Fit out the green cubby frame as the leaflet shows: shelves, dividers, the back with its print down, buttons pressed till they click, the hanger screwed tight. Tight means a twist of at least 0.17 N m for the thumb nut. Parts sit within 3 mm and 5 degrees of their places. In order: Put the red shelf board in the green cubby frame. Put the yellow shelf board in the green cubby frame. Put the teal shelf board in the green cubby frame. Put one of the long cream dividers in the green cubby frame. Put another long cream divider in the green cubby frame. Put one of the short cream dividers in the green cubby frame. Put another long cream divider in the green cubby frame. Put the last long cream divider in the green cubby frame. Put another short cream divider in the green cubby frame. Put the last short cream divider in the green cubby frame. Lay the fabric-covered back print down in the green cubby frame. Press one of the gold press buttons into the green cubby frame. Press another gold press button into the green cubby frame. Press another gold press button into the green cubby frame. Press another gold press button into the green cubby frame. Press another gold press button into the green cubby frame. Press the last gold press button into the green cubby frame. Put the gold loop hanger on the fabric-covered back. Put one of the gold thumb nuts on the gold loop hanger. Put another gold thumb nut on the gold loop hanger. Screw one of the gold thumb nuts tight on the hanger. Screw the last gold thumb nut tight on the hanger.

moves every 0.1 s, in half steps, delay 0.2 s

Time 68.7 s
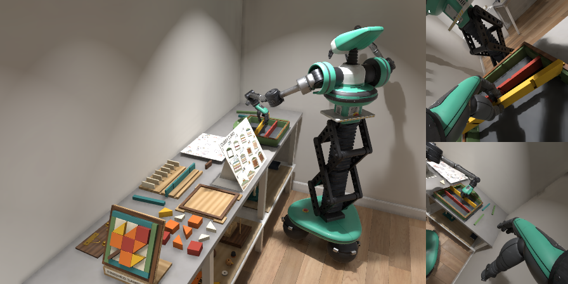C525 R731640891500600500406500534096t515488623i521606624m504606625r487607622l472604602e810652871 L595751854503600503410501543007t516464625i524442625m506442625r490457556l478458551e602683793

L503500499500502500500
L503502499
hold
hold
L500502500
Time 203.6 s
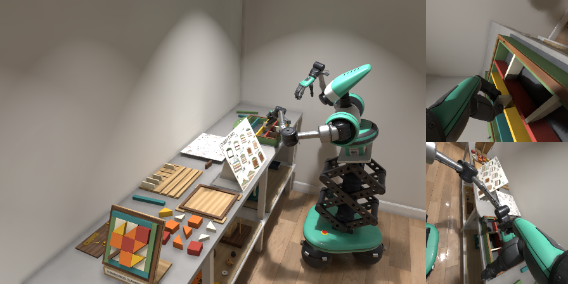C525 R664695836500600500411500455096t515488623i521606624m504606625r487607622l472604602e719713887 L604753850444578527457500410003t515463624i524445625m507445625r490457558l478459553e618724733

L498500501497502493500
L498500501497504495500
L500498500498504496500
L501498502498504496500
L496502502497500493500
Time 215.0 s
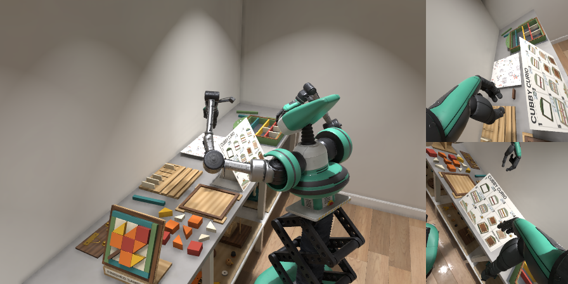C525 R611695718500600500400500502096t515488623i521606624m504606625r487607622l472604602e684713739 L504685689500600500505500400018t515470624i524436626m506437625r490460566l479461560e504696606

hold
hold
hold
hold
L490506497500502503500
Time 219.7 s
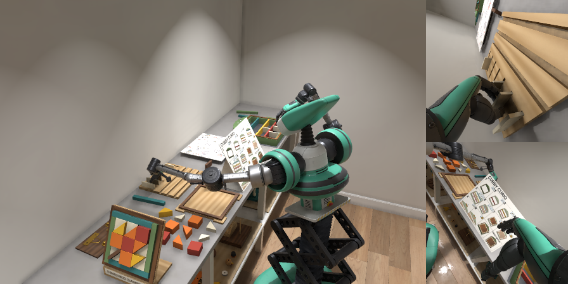C525 R611695718500600500400500502096t515488623i521606624m504606625r487607622l472604602e683713736 L419764676453585522458500409018t515469624i524437626m506437625r490460566l479461560e503720608

Lt500495500i500506500m500505500
Lt500495500i500506500m500505500
Lt500497500i500507499m500505500
Lt500496499i500503499m500501499
Lt501491497i499504498m500502498r500500498l500500498
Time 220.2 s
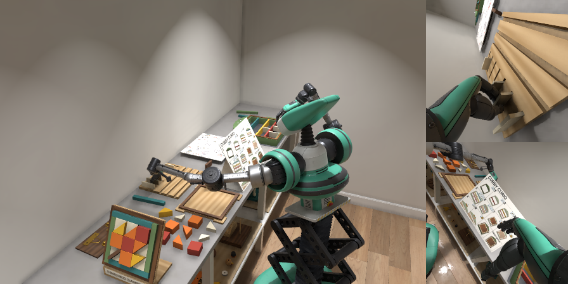C525 R611695718500600500400500502096t515488623i521606624m504606625r487607622l472604602e683713736 L419764676453585522458500409004t515464625i524444626m506444626r490460566l479461560e503720608

Lt501489496m500502498r500500497
Lt501489497i498506498m500505498l501500497
Lr500500497
L500502500t501491497i499507498m499506498r500500497l501499497
hold
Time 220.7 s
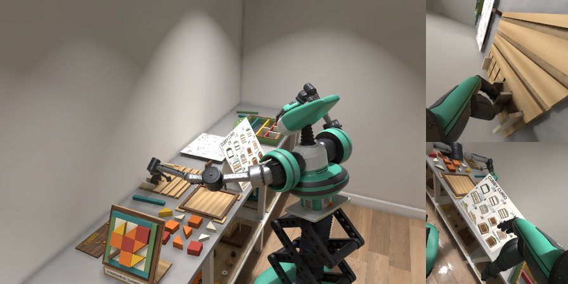C525 R611695718500600500400500502096t515488623i521606624m504606625r487607622l472604602e683713736 L419764676453585522458500409003t515462625i524444626m507444625r490460563l479461557e503720608

Lt501490497r500500497l500500498
L498498499l500500498
L500490497r499499497l500500498
L501472498
L501452498t500492497i499505498m500503498l500499499
L509430502r500498500e494474481
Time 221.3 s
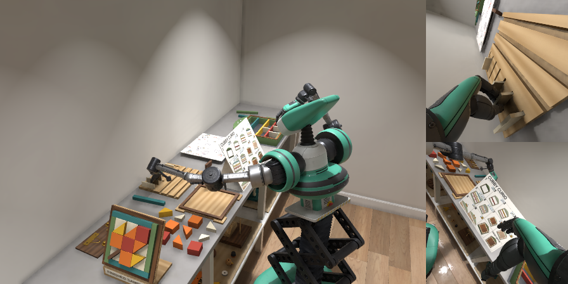C525 R611695718500600500400500502096t515488623i521606624m504606625r487607622l472604602e683713736 L419763676453585522458500409003t515463625i524445626m506445626r490459558l479460553e503720608

L520418503498500499500r500499500l500499500e494472471
L541414505498496493500t501492498r500499501
L557416507497490488500
L569418511496488485500
L576418511497486483500t502490497m500504499
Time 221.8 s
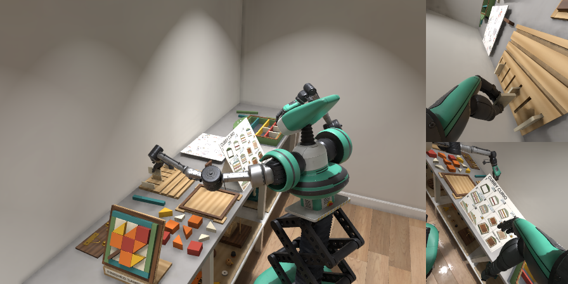C525 R611695718500600500400500502096t515488623i521606624m504606625r487607622l472604602e683713736 L425745676454587520460500408003t515463625i525446626m506444625r490458558l478459552e502715602

L579420511497488483500
L579420511497488483500t502489496i498505498m500505498r500500499
L579420511496488485500r500500498l500500499
L579420511496488485500i498506498r500499498
L577422510497488483500e498474503
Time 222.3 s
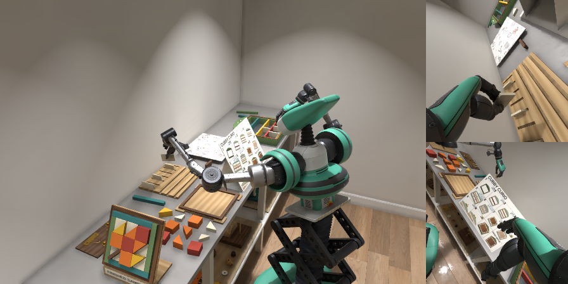C525 R611695718500600500400500502096t515488623i521606624m504606625r487607622l472604602e683713736 L444725679464593513471502404003t515462624i524445626m507444626r490458558l478459552e502711593

L577422510497488483500e499472504
L577422510497488483500
L579420511496488485500
L579420511496488485500
L579420511496486485500t502491498i499505498
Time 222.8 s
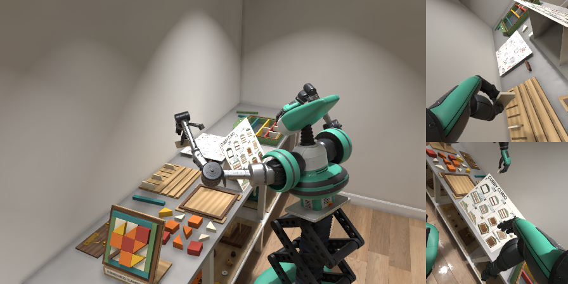C525 R611695718500600500400500502096t515488623i521606624m504606625r487607622l472604602e683713736 L464705682476597508482503402003t515462624i524445626m507445626r490457556l478459551e501705593

L576422511496486485500t502490497i499506498
L576422511496488485500t501492498i499505498m499504498
L577422510497488483500r500501501l501500501
L577422510497488483500
L574426510496488485500i499504499r500501502e512452534
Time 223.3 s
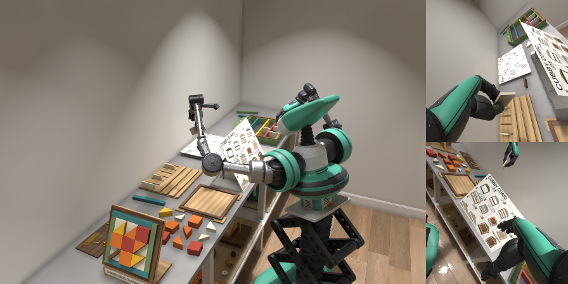C525 R611695718500600500400500502096t515488623i521606624m504606625r487607622l472604602e683713736 L484685685488599503494502400003t515463625i524445626m506445625r490457556l478459551e502697602

L567432510497490488500e516454536
L552446506497492490500e514464528
L535466503498494493500
L516484502
L504494501501500498500
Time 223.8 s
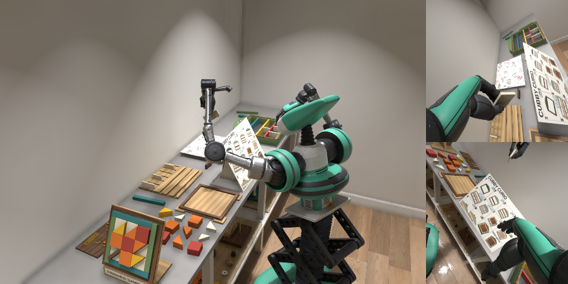C525 R611695718500600500400500502096t515488623i521606624m504606625r487607622l472604602e683713736 L501669687499600500503500400003t515463625i524445626m506445625r490458558l479459552e505687611

hold
hold
hold
B500498501
B502491504
B504480508
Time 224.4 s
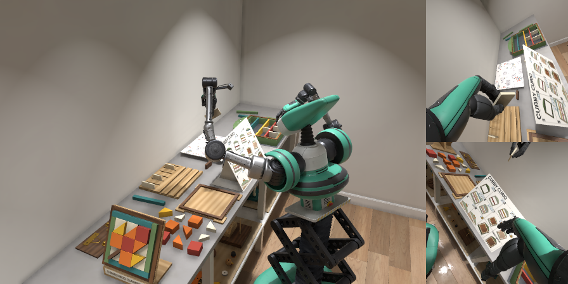C525 R611695718500600500400500502096t515488623i521606624m504606625r487607622l472604602e683713736 L502668687500600500504500400003t515463625i524445626m506445625r490458558l479459552e505685612

B507469512
B509460516
B511451520
B513443523
B514437525
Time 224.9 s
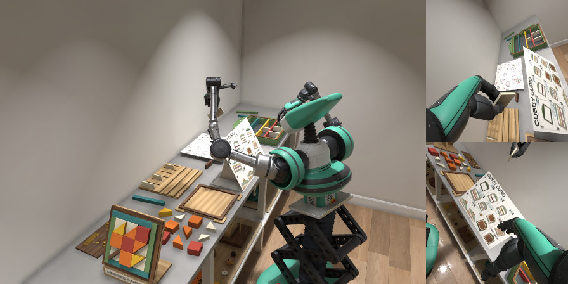C525 R615695726500600500400500499096t515488623i521606624m504606625r487607622l472604602e687713747 L508668692500600500507500400003t515463625i524445626m506445625r490458558l479459552e513685617

B515433527
B516430529
B517429529
B516430528
B515433527
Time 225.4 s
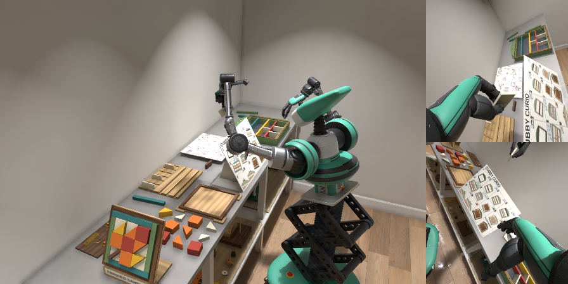C525 R627695749500600500400500490096t515488623i521606624m504606625r487607622l472604602e695713777 L522668706500600500516500401003t515463625i524445626m506445625r490458558l479459552e534685632

B514438526
B513444523
B511451520
B509460516
B507470512
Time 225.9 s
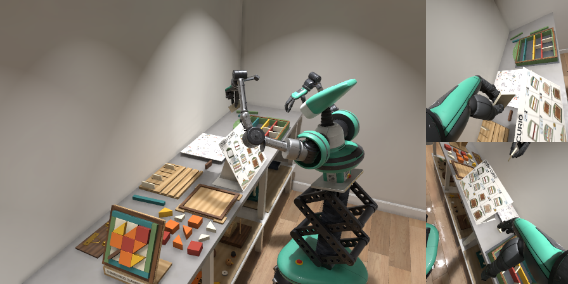C525 R636695775500600500402500481096t515488623i521606624m504606625r487607622l472604602e701713808 L536668722500600500525500403003t515463625i524445626m506445625r490458558l479459552e554685649

B504481507
B502491504
B500493503
B499488505
B499478508
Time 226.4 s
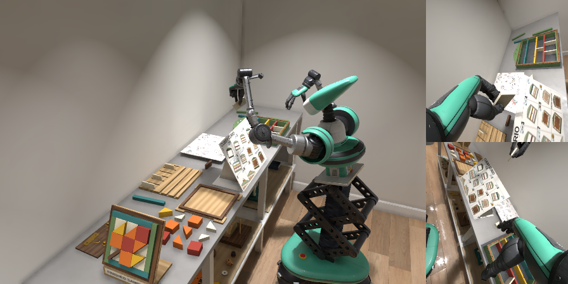C525 R639695786500600499403500477096t515488623i521606624m504606625r487607622l472604602e703713822 L541668729500600500529500404003t515463625i524445626m506445625r490458558l479459552e562685657

B499469511
B499460514
B498453518
B499447521
B499442523
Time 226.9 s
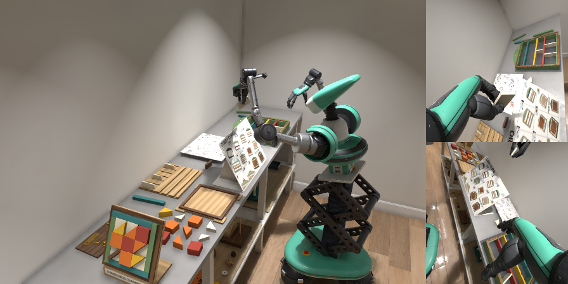C525 R643695793500600500403500474096t515488623i521606624m504606625r487607622l472604602e707713832 L547668733500600500532500405003t515463625i524445626m506445625r490458558l479459552e571685662

B499438523
B498434525
B498433525
B498433525
B499435524
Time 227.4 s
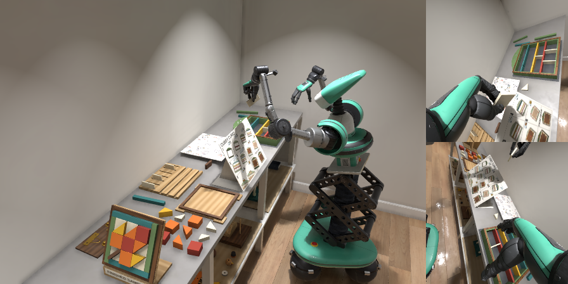C525 R654695813500600500406500467096t515488623i521606624m504606625r487607622l472604602e715713856 L563668746500600500539500408003t515463625i524445626m506445625r490458558l479459552e593685677

B499437524
B499442522
B499448520
B499455517
B498463514
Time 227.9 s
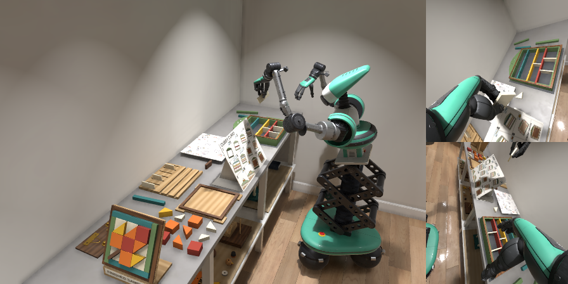C525 R664695836500600500409500459096t515488623i521606624m504606625r487607622l472604602e721713884 L580668761500600500547500412003t515463625i524445626m506445625r490458558l479459552e615685694

B499471511
B499480508
B500490504
hold
hold
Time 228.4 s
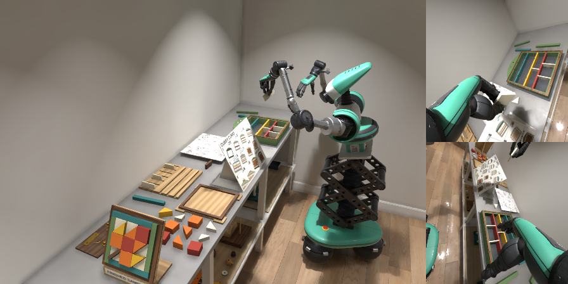C525 R669695849500600500411500454096t515488623i521606624m504606625r487607622l472604602e723713899 L588668770500600500551500414003t515463625i524445626m506445625r490458558l479459552e626685705

hold
hold
hold
hold
Li499506498m500503499l500500501
